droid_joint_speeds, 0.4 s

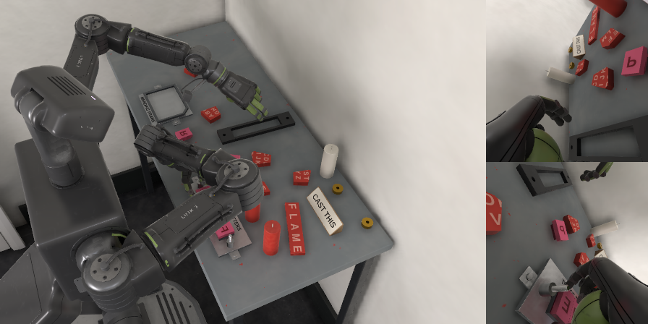R joints 95 -13 -100 107 67 -114 109, 328 69 27, 1 -40 -92, 100 0 1, 34, tips 15 13 124, 15 80 125, 6 44 68, -10 40 60, -22 40 55. L joints 109 65 -116 104 104 -26 -46, 552 246 81, 50 2 -87, -35 92 -17, 60, tips 15 -11 125, 24 -85 126, 6 -88 125, -10 -40 65, -21 -39 59. Torso joints 294. Base. Camera 78 -719 1116, 27 59 -76, 91 -42 0

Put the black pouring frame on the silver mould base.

[0.03, 0.01, 0.05, 0.01, 0.03, -0.03, -0.02, 0.65, 0.000, 0.000, 0.000, 0.000, 0.000, 0.000, 0.000, 0.000, 0.009, 0.001, 0.000, 0.003, -0.001, -0.001, 0.003, -0.25, -0.20, 0.29, -0.42, 0.62, -0.63, -0.98, 0.29, 0.000, 0.021, 0.000, 0.000, -0.010, 0.000, 0.000, -0.004, 0.000, 0.000, 0.001, 0.003, 0.001, 0.001, 0.002, 0.000, 0.000, 0.000, 0.000]
